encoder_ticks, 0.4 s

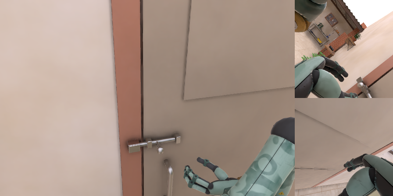R joints 151 -16 77 31 118 100 -134, 377 45 1337, 0 0 -100, 100 0 0, 81, tips 13 -10 103, 18 89 104, 3 90 105. L joints 142 -16 15 132 131 100 91, 235 300 1190, 30 94 18, 95 -31 2, 36, tips 13 -15 104, 18 -64 105, 3 -63 105. Torso joints 759. Camera -238 170 1629, 77 44 -46, 50 -87 0
3765,1870,2926,2397,3393,3189,525,81,13,-10,103,18,89,104,3,90,105,3662,1868,2224,3551,3535,3191,3080,36,13,-15,104,18,-64,105,3,-63,105,759

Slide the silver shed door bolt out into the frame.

3766,1874,2926,2405,3394,3187,529,81,13,-10,103,18,89,104,3,90,105,3660,1860,2233,3540,3545,3199,3077,36,13,-15,104,18,-63,105,3,-63,105,759
